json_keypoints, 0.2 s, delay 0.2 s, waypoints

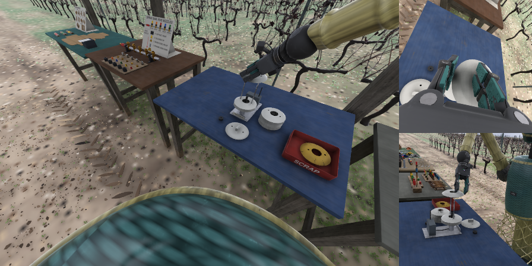R 768 62 271, 43 58 -69, 89 -39 23, 43. Base. Camera 121 30 558, 60 26 -76, 40 -92 0
{"arm": {"points": [715.8, -7.3, 353.5, 740.1, 74.5, 263.5, 795.8, 50.0, 278.0]}, "base": [0.0, 0.0, 0.000]}

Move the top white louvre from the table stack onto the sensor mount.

{"arm": {"points": [717.2, -8.7, 318.4, 743.3, 72.3, 229.1, 794.0, 50.7, 242.4]}, "base": [0.0, 0.0, -0.001]}
